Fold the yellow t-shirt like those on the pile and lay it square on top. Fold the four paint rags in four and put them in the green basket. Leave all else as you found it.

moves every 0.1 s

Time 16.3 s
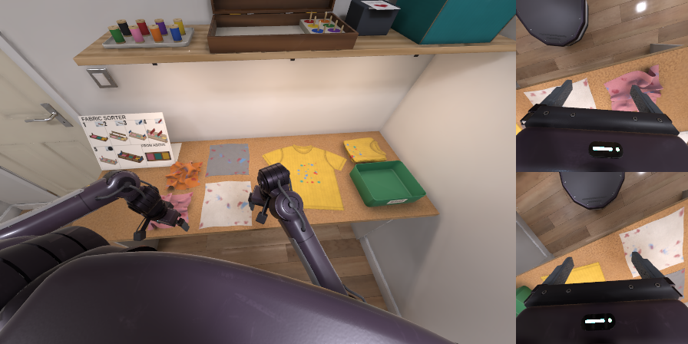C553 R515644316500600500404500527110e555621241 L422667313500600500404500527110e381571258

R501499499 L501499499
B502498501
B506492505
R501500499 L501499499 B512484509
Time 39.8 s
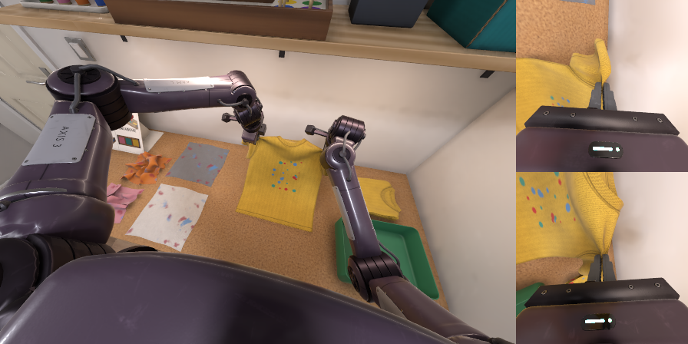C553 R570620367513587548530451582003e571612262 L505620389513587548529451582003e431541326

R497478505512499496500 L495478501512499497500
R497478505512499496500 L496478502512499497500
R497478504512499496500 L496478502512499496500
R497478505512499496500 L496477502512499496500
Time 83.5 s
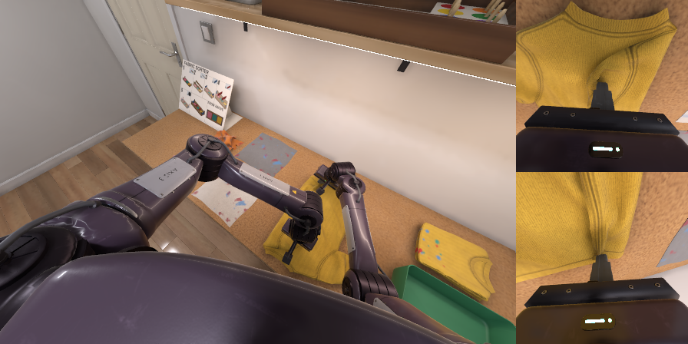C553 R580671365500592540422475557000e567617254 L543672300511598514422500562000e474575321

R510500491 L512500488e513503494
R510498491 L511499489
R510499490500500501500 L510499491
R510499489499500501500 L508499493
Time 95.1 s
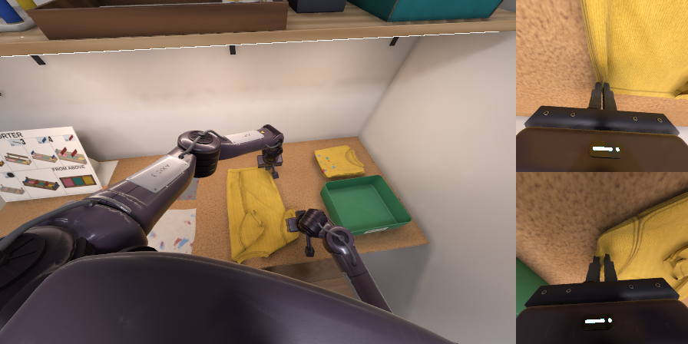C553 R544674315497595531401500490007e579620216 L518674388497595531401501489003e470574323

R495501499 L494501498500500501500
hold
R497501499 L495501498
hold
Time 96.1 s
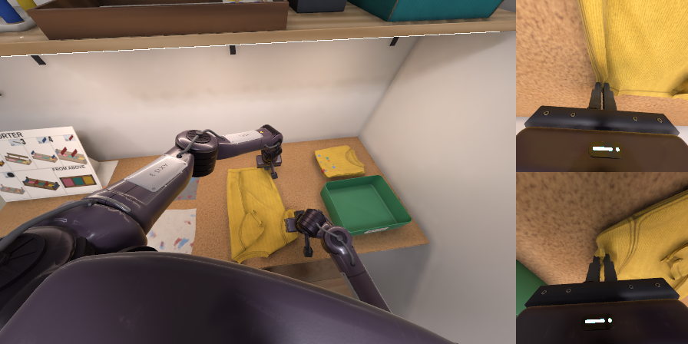C553 R543674315497595531401500489007e579620216 L517674388497595531401500489003e468574323

R497494499 L497497499
R497490499 L497494498
R496487499 L498492498
R494485498 L497491499
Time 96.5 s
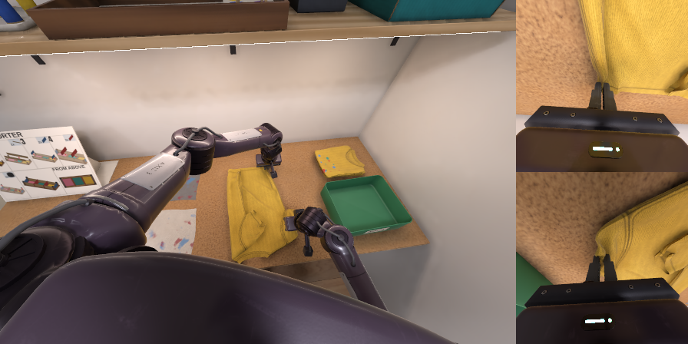C553 R541669315496595531401500489007e577620215 L517672387497595531401500489003e467573324

R492482498 L496491499500500499500
R490482498 L495491498500501497500
R487482498 L494491498500501497500
R486483498 L494492498501500497500e488493504
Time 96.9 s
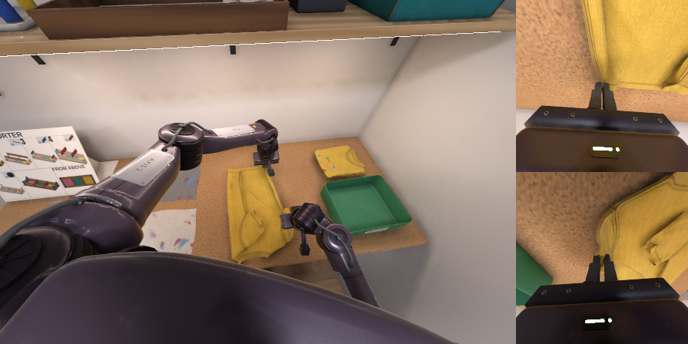C553 R537662314496595531401500489007e572621215 L515668387500595531401503490003e460571326

R485485498 L494494498501500497500e490494504
R485487498 L494495498500501497500e487498502
R483489497 L493496498500501497500
R481490497 L493496498500500497500
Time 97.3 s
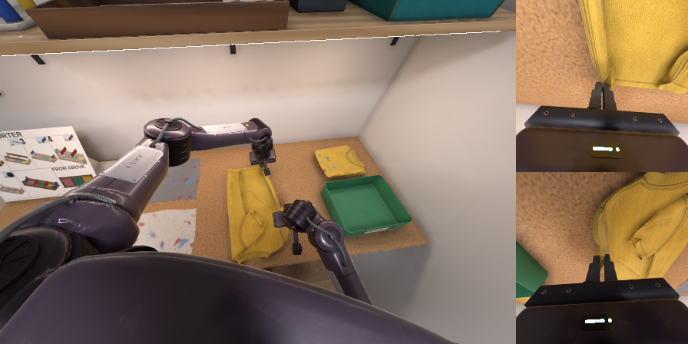C553 R529656313497595531401500490007e569622218 L512666387505595531401508491003e453568327

R480491497 L493497498500500497500
R480492497 L493497498501501497500
R480495496 L492498498501501497500
R480499496 L492499498500500497500
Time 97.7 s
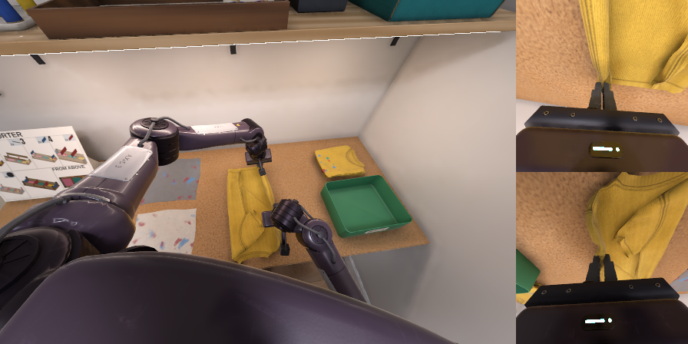C553 R520653312497595531401500490007e570622222 L509666387509594532401512491003e447568327

R480503496 L492500498500500497500
R481505497 L492501498501501497500
R481506497 L491502497501501496500
R480508497 L491502497501501496500
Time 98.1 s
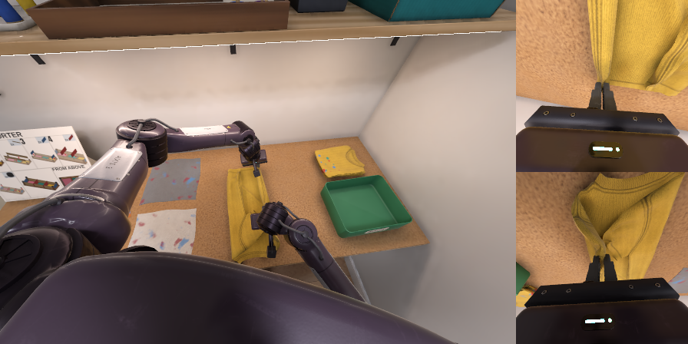C553 R512656311497595531401500490007e571622228 L505667386514593533402518492003e440568326

R482509497500500500500 L492502498500501496500
R484510497500500499500 L493502498500500497500
R485512497500500498500 L493503498501500497500
R486513497500500498500 L494504498
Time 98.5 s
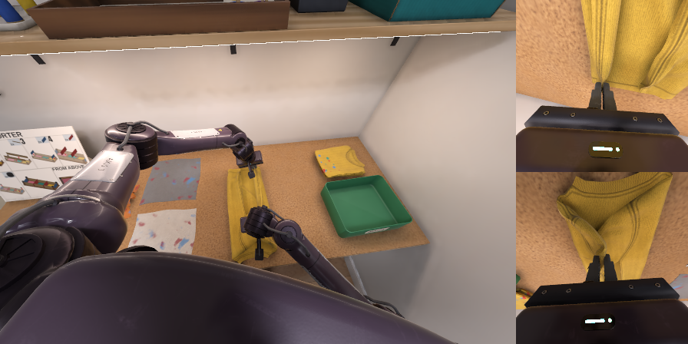C553 R504661311499595531401503490007e572621235 L501668386519592533403522493003e434569324

R489514497500500498500 L494504499500501498500
R491514498501500498500 L496504498500501498500
R493512498501500498500 L497503499501500498500
R496510498 L498502498
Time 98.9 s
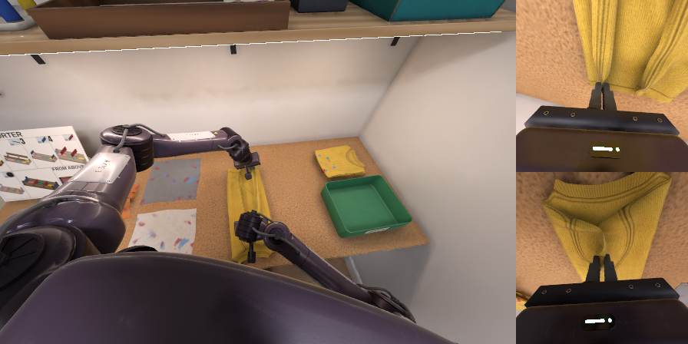C553 R501667310503595531401506490007e573620242 L500670386521592533403525493003e431570323

R497506498500500499500 L499501498500500499500
R498503499 L500501498
L500500499
R500500499
hold
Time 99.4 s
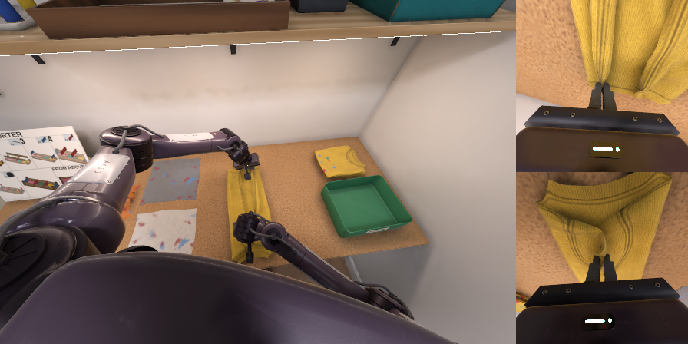C553 R500669310503595531401507490007e573620243 L499671386522592533403525493003e431570323

hold
hold
hold
L501499499
L502499498
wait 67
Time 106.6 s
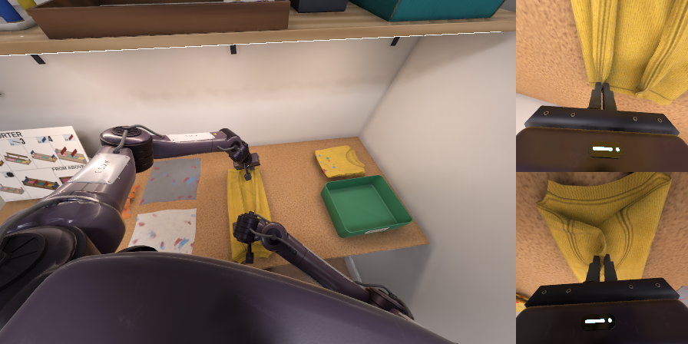C553 R500669310503595531401507490007e573620243 L500671385522592533403525493003e431571323

R501500499500500501505 L500499499500500501510
R500500499500500502500 L500499499500500503505
R499500499500500502510 L500498499500499504511
R499500498500500503500 L499499499500499505500e513496505
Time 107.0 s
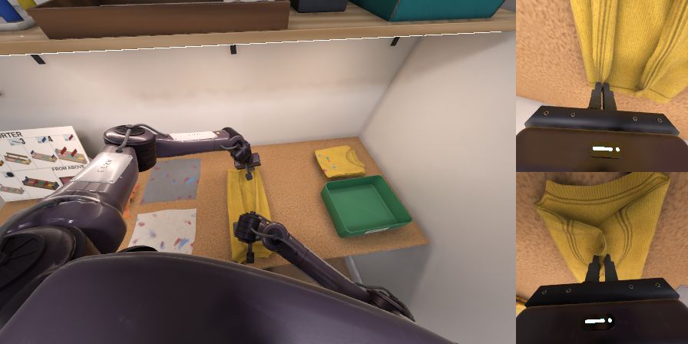C553 R499669310501595531401504490015e573620242 L499671385517593533402521493008e433570324

R498500498500499504517 L498499499499499505515
R497499498500499504500 L499498499499499506500
R496499499499500504508 L498499498499499508500
R494500498499500504500 L497500498499499508500
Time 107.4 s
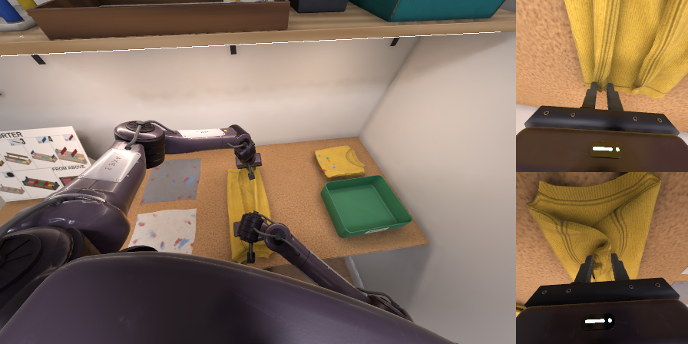C553 R497669310495595530401498489034e572621239 L498671385507595532401511491018e438569325

R493500498500499503506 L497499499499499508504
R493499498500499503500 L496499499500498507500
R492499498500499503500 L496499498500499507500
R490500497500500502500 L495499498499499506500
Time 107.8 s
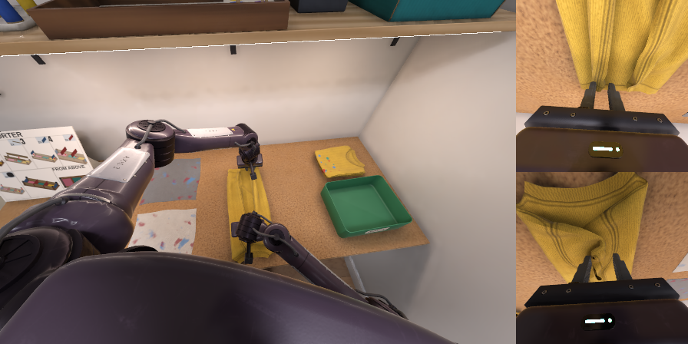C553 R494669309490595530401493488040e571621238 L496671385497595531401500489022e444569326

R489500497 L495498498499499504500
R487499498 L494499498500500503500
R486499498 L493499498500500503500
R486499498 L492499498500499503500
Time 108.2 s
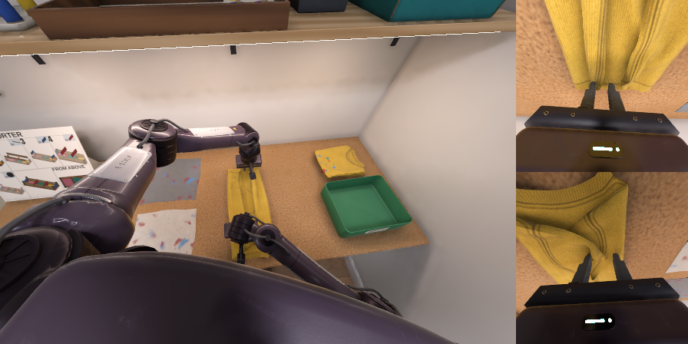C553 R488669309490595530401493488040e568621241 L493671385492595530401495488022e445569326

R486499497 L492499498500499502500
R486499497 L492499497
R486499497 L492499497500500501500
R487499497 L492498498
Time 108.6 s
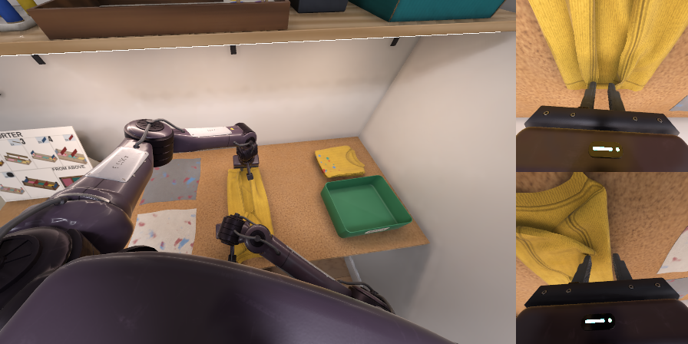C553 R481669308490595530401493488040e564620244 L490671384490595530401493488022e443568326

R489498497 L493497498500500500500
R491495498500500499500 L494494497500500498500
R494492499501500497500 L495490497500501497500
R496487499501500497500 L497486497501501497500
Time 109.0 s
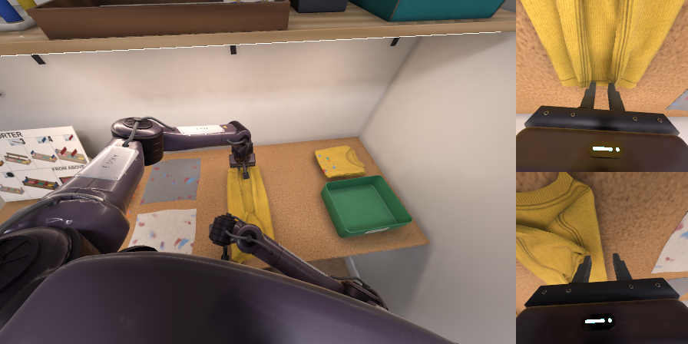C553 R478667308493595531401496488040e561620247 L487668384493595530401496489022e438567326

R497484499500501497500 L498483496501500497500
R498484499500501498500 L499482496500500498500e491491500
R499485500501500498500 L499484496500501498500e492491500
R501490500 L500490497e495494500
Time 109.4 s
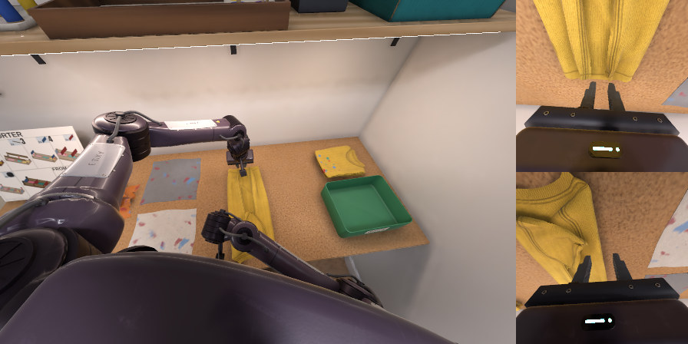C553 R477661308496595531401499489040e558619248 L486662383496595531401500489022e432563325

R501494499500500499500 L500494498
L501496499
R500498499
L501499499
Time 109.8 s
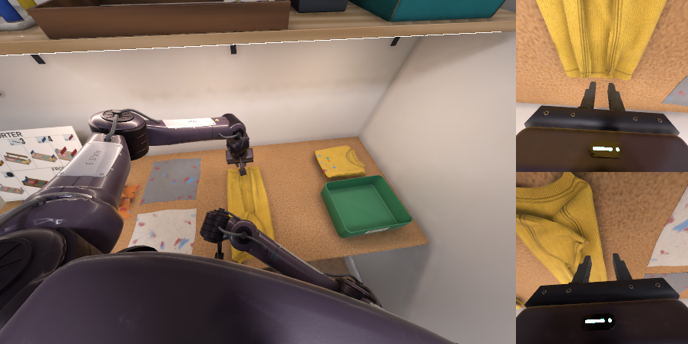C553 R477659308497595531401500489040e557619248 L486660383497595531401500489022e431562325

hold
B500500501
B502500509
B506499524
B511499540
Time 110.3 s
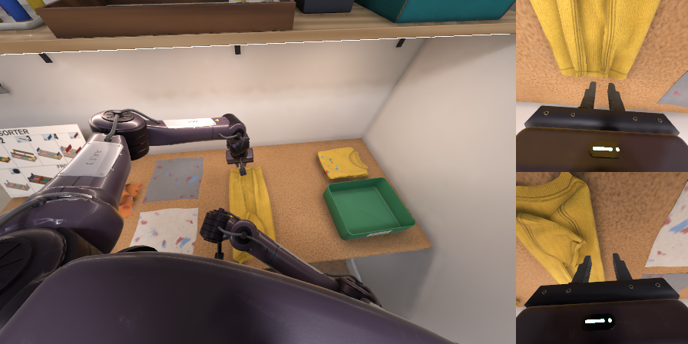C553 R477659308497595531401500489040e557619250 L486660383497595531401500489022e430562325

B514499553
B516499562
B517499566
B517499564
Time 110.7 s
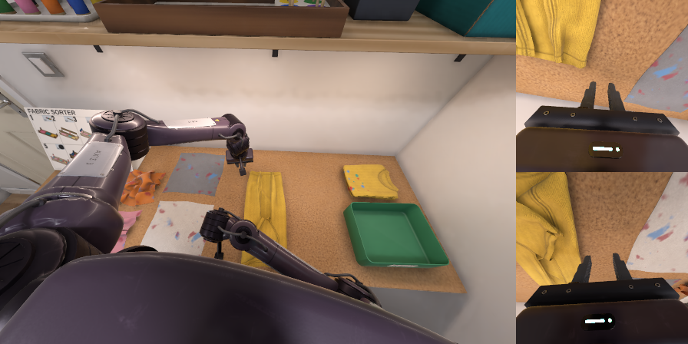C553 R477659308497595531401500489040e557619248 L486660382497595531401500489022e431562325

B515499557
L501498498 B512499547
B508499534
B504499517
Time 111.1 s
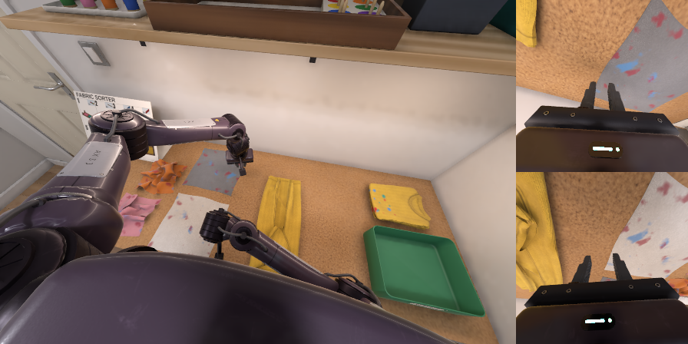C553 R477659308497595531401500489040e557619248 L486660382497595531401500490022e431562325

hold
hold
hold
hold
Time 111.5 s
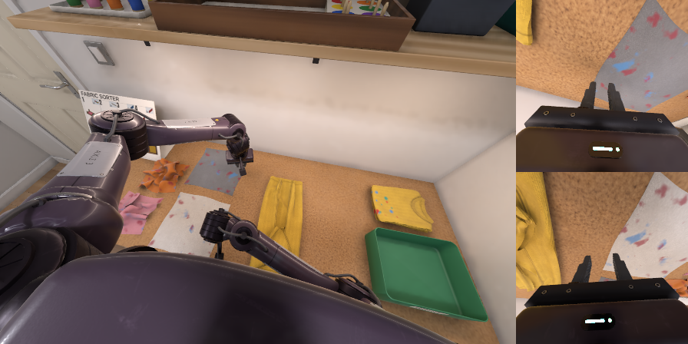C553 R477659308497595531401500489040e557619249 L486660383497595531401500489022e431562326

R501500500
R504499500 L501499499500501500500
R509498500 L503498498500502500500
R516497500501500500500 L504497497500504500500
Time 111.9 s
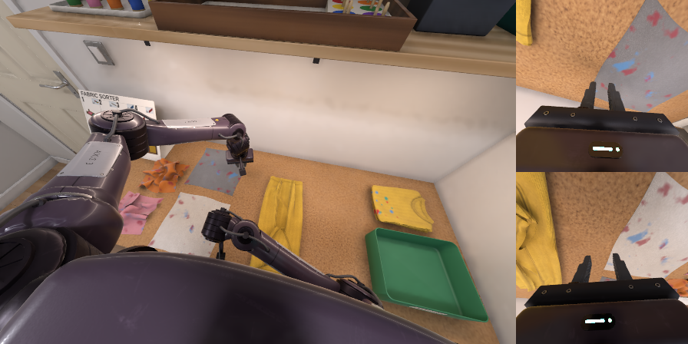C553 R479659308497595531401500489040e558619248 L487660382497595531400500491022e432562325

R523496502502500500500 L505496497501506500500
R531495504502499500500 L506496497501507500500
R538494505502499500500 L507496496500509500503
R545494506502499500500 L509496495500512500500
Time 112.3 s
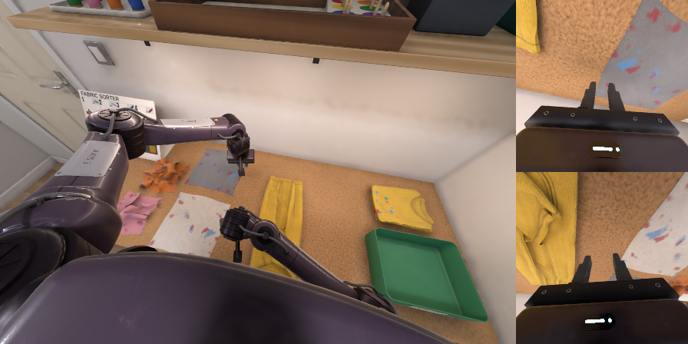C553 R492657310496594533401500488040e567621242 L489659381501595531400500502022e430561325

R550493507503500500500 L511495495500514500500
R552493507503500500500 L511495495500514500500
R552493508503499500500 L511496494501514500500
R551494508503499500500 L511497494501515500500
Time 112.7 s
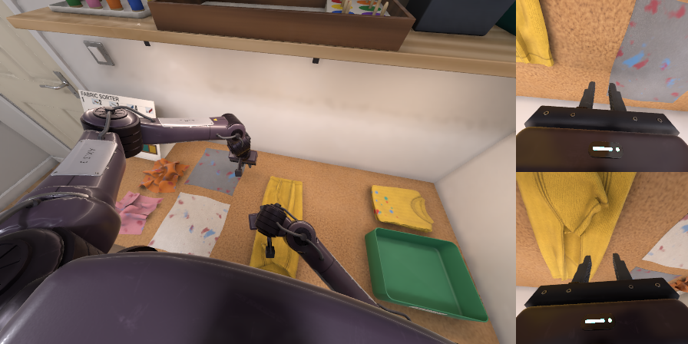C553 R514654314495593537401500487040e577621230 L494657380508595531403500524025e429560325

R549495508503499500497 L511496495500515500500e503494502
R546496509503500500497 L511496496500514500500
R543496509503500500500 L511497495500514500500
R539495510504499500497 L511498495500515500503
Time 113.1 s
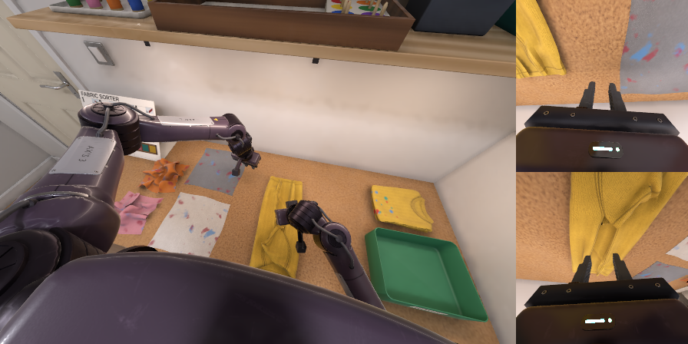C553 R534652318494591541401500486040e575621217 L498656378514595529411500545025e429558326

R536496510504499500500 L510497495501515500500
R533497510503500500500 L510498495501515500500
R530497510503500500500 L510498495500515500504
R526498511503499500500 L510498495500514500500
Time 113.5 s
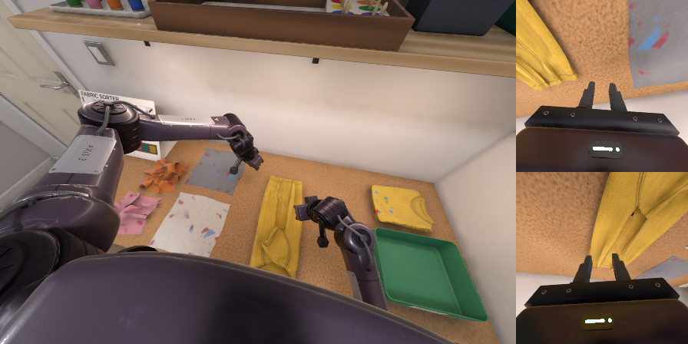C553 R549651323494589546401501485037e566622213 L503656376520595525424499565029e430557326

R521498512503499500500e492502511 L510499496500514500500
R516498512503500500500e501502513 L510499496500515500500
R513498513503499500500e501502513 L509499496501514500500
R509499514501495499500e491502518 L509499495501513500500
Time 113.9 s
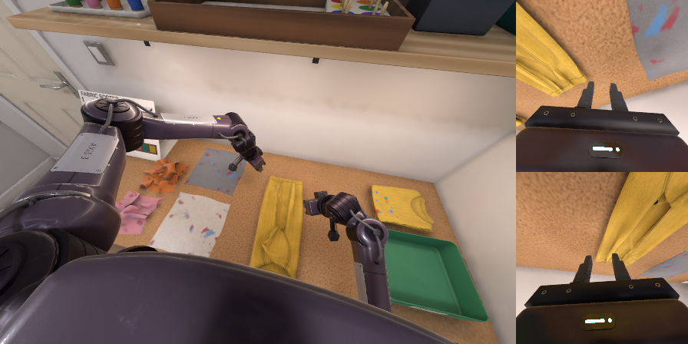C553 R557650328493587549401501483037e563623217 L507655375525595520440499580029e431556326

R505499514500490497500e484501525 L509499495501512501500
R503500514498487496500 L509499496501511501500
R503502513498487496500 L509501495501511501503
R503502513498486497500 L509501496501511502500e514496504
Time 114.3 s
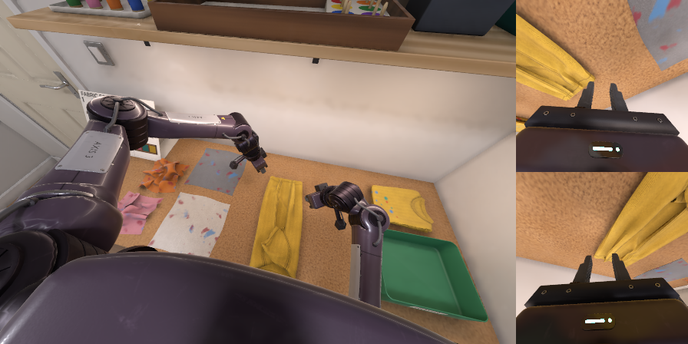C553 R559651334489588546405505468037e556623229 L511656373527595517453497588029e434555327

R503502513498486496500 L509501495501511502500
R502503513498486496500 L509501496501511502500
R502504512497486496500 L508502495501511502500
R501504512497486497500e506492529 L508502495501511502500
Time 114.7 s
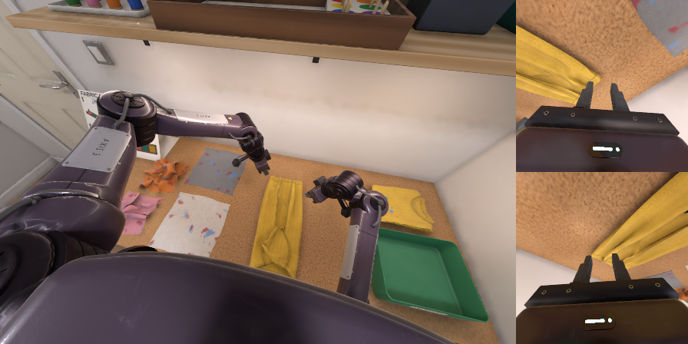C553 R560652340484590540415509448037e552621242 L515656371527595514469495595032e439553328

R500504513498486497497e512492527 L508503495501511501500
R500505512498486496497 L509504496501511501500
R499506511498486496500 L508504496501511502500
R497506512498486496500e509493519 L508504495501511502500
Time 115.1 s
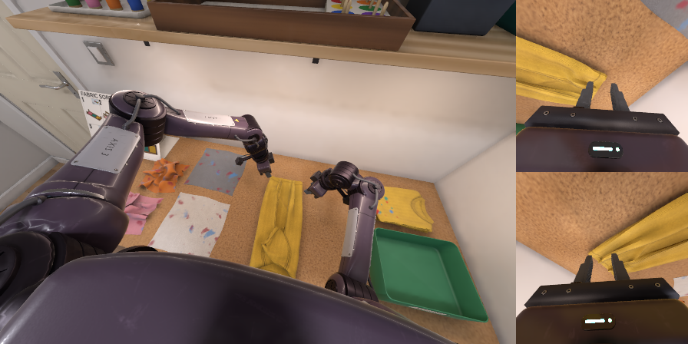C553 R560656347481593532431511428034e557618252 L519659370527596510489493599032e444554329

R496507512498486496500e508493517 L508504496501510502500
R494507512498486497500e512492518 L508505496501511501500
R494507512498486497500e516491519 L507505496501511501500
R493508512498487496500 L507505495501510502500
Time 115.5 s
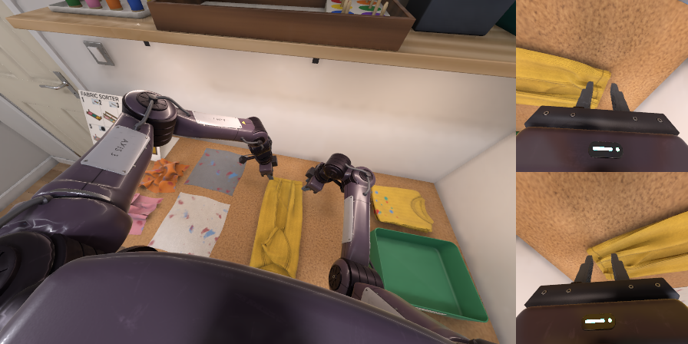C553 R558659352480595525447511416034e561614259 L522661369526596507503491600032e449554329

R491508511498487496500 L507505496502510502500
R491508509499489497500 L506505496501509501500
R491506507499490498500 L505504497501508501500
R493505506499492498500 L504503497501506501500
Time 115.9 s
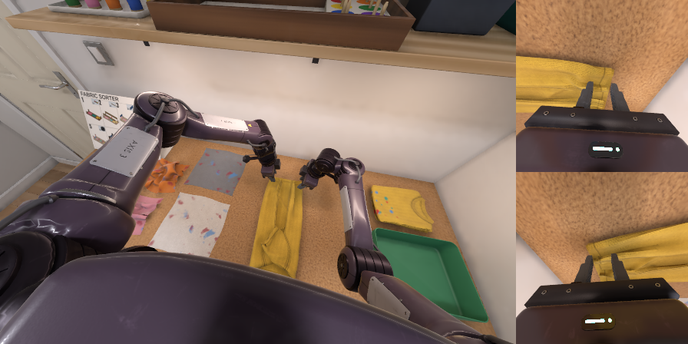C553 R553663358480596518466511407034e566610266 L525664367525597505520490598032e454555329

R494504505499494499500 L503502498500505501500
R496502502500496499500 L502501498500503500500
R497500501 L501500498501501500500
R498500499500499500500
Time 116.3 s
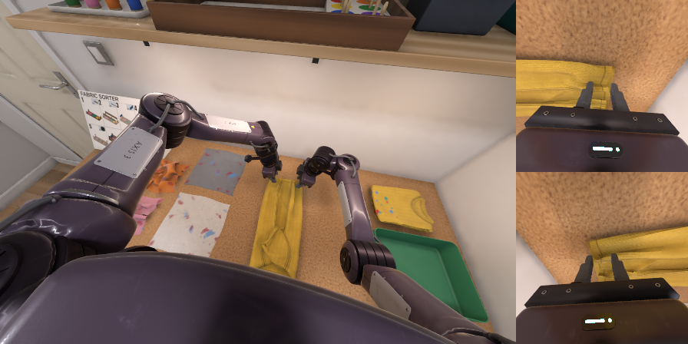C553 R552665360481597516472510405034e567608268 L526665366524597504525490596032e456555329

L500499499500501500500
hold
hold
hold
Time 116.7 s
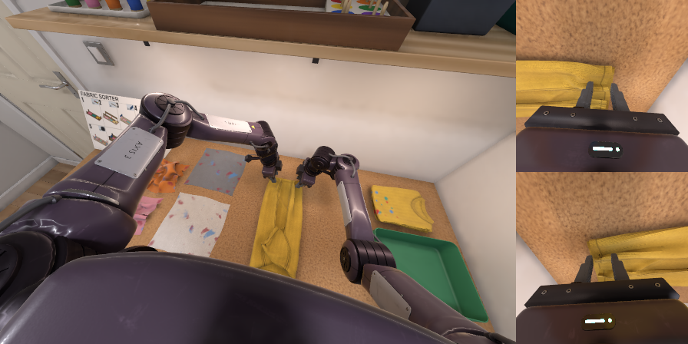C553 R551665360481597516473510404034e567608269 L526665367525597504525490596032e456555329

hold
R499498498 L499499498
hold
L499499499
R500499498
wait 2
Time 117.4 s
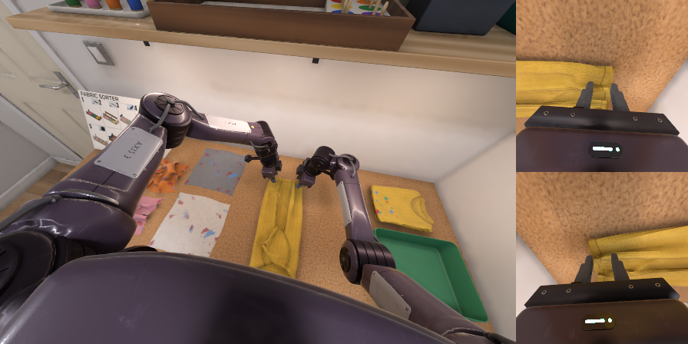C553 R551665360481597516473510404034e567608268 L526665367525597504525490596032e456555329

R500500499 L499500499
R499502500499499500500 L499502499499499500500
R499505501498499500500 L499506500497499501500
R499508502497499501500 L500509501496499501500
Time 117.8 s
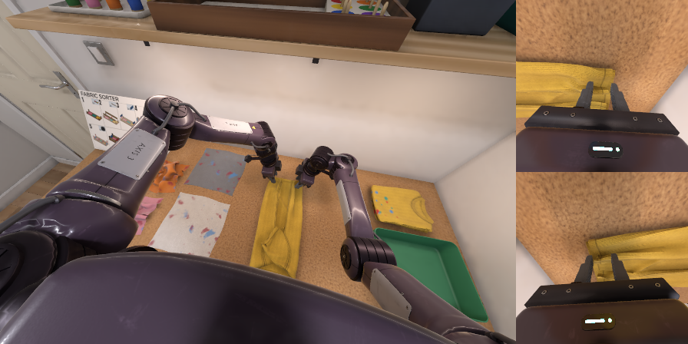C553 R551667360480597513474508404034e567607270 L526667367524597501525493597032e457557329

R500510503496498501500 L500511500495499501500
R500510502495497501500 L499511500495499502500
R500509500496498501500 L500509499496499501500
R500507498498499501500 L500507498497499500500
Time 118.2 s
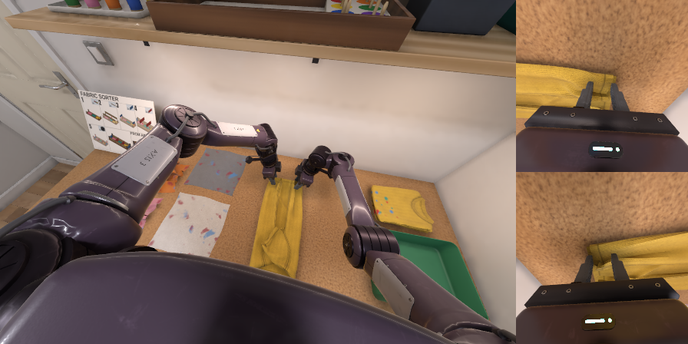C553 R551672361478597506477501403034e568602275 L525672367522597495523500597032e463561327

R500506498 L499505498
R500505498 L499505498
R500503498 L499504499
R499502499 L499503499500500501500
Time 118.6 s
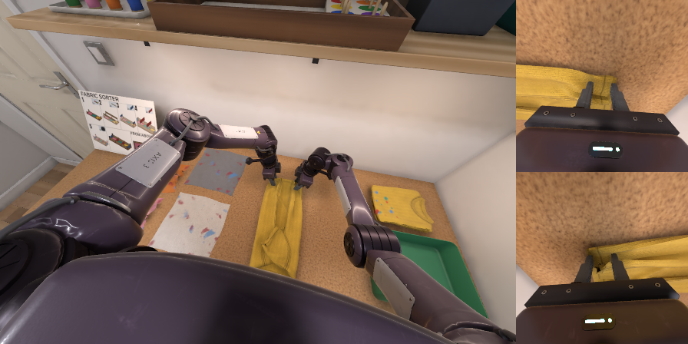C553 R551674362478597506477501403034e569602276 L526674368522597494523501597032e464563327

R500503499
L499503499
hold
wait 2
R499502498500500500495 L499503499500500500496
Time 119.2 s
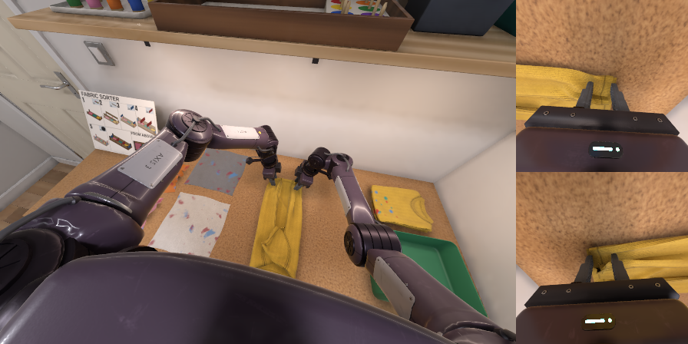C553 R551674362478597506477501403034e569601277 L526674368522597494523501597032e466564327

hold
hold
R500502498499500500497
hold
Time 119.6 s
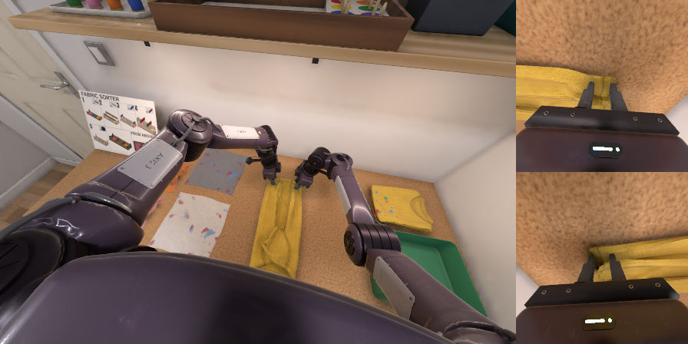C553 R551674362478597506477501403026e569601277 L526674368522597494523501597028e465564327

hold
R500502498500500500496 L499503498500500500494
hold
R499502497500500500494 L498503497500500500494
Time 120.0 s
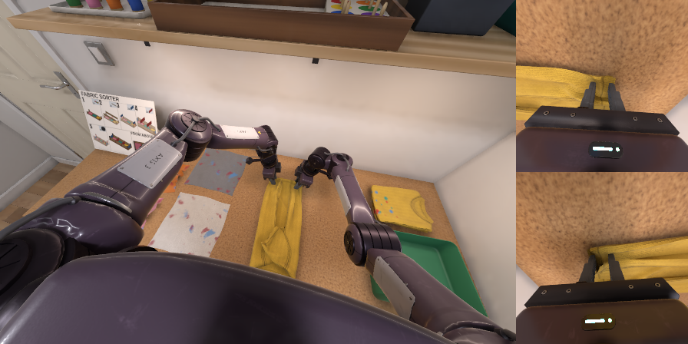C553 R551674362478597506477501403017e569601277 L526674368522597494523501597017e465564327

R499502496 L498503496
R499502496500500500494 L498503495500500501494
R499502495 L498503495
R499502495500500500496 L498503495500500500497
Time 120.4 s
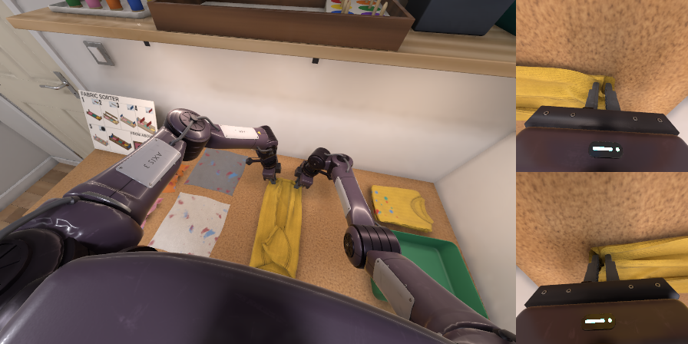C553 R551674361478597506477501403006e569602276 L526674367522597494523500597007e464563327

R499502494 L498502494
R499502494499500500495 L498502495499500500495
R499502494 L498502494
R498502495 L498502494
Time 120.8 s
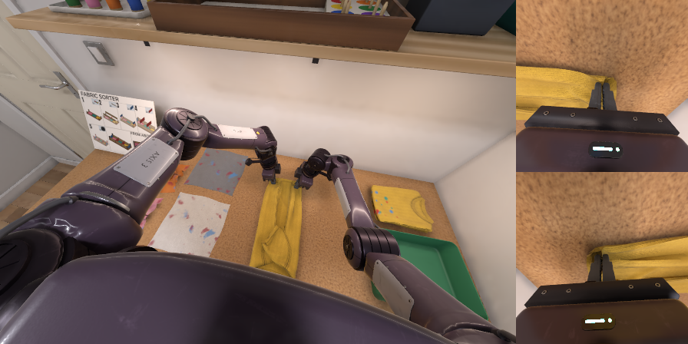C553 R551674360478597506477501403003e568603275 L525674366522597494523501597003e463563327

R498502494 L498502494
R498502493 L498502494
L498502494
R499502495
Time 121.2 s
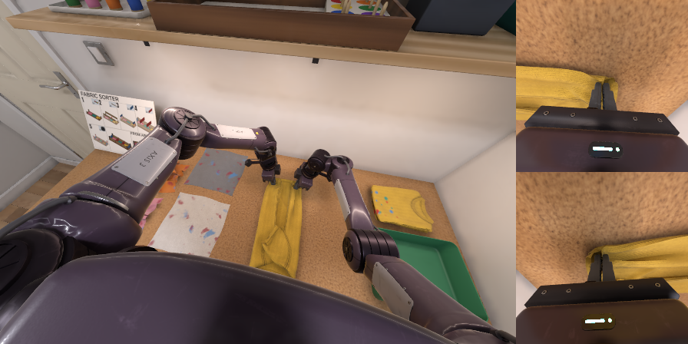C553 R550674359478597506477501403003e568604274 L525674365522597494523501597003e462563327

L498502496
hold
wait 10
R499500495 L498501496
R499498495 L498499495
